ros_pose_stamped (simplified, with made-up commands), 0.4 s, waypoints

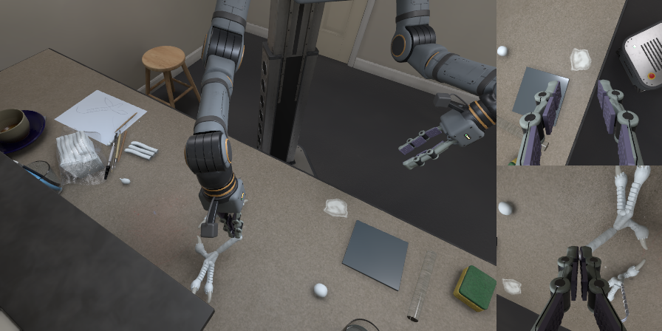R 625 -365 947, 16 15 -98, -39 -90 -20, 1. L 544 93 1005, -12 -56 -82, -91 39 -13, 44. Camera 911 -409 1535, -61 15 -78, 21 98 2
right_pose: {position: {x: 0.6254, y: -0.3649, z: 0.9470}, orientation: {x: -0.972, y: 0.208, z: -0.065, w: 0.089}}
right_gripper: {position: 0.0014}
left_pose: {position: {x: 0.5444, y: 0.0926, z: 1.0046}, orientation: {x: 0.509, y: -0.808, z: 0.214, w: 0.208}}
left_gripper: {position: 0.0443}

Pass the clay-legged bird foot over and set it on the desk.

right_pose: {position: {x: 0.6006, y: -0.2188, z: 0.9857}, orientation: {x: -0.926, y: 0.231, z: -0.017, w: 0.298}}
right_gripper: {position: 0.0000}
left_pose: {position: {x: 0.5439, y: 0.0461, z: 1.0238}, orientation: {x: 0.638, y: -0.656, z: 0.220, w: 0.338}}
